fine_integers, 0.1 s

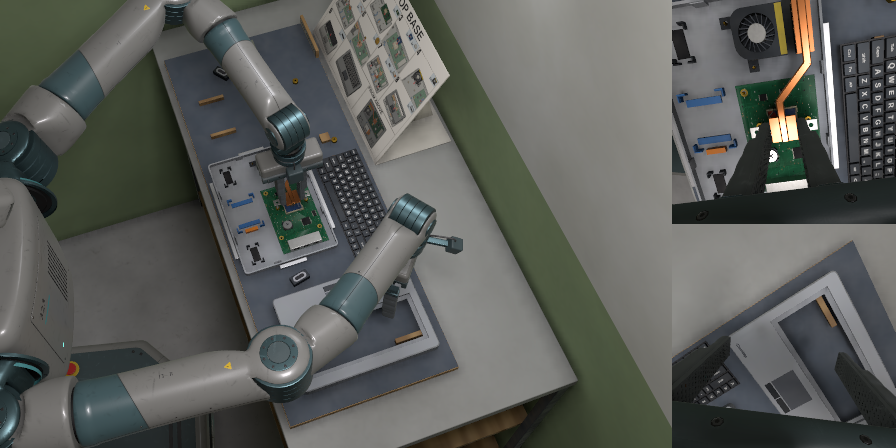R 746 51 970, 0 0 -100, -45 -89 0, 128. L 552 308 906, 0 1 -100, 97 24 0, 31. Base. Camera 525 -632 2510, 6 47 -88, 99 -11 1
74609,5129,97028,-30543,7230,-24,12800,55226,30794,90578,-19371,-24674,-50,3103,0,0,0

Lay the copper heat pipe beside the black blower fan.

74612,5119,97026,-30540,7229,-24,12800,55258,30838,90259,-19261,-24733,-57,10,0,11,-3
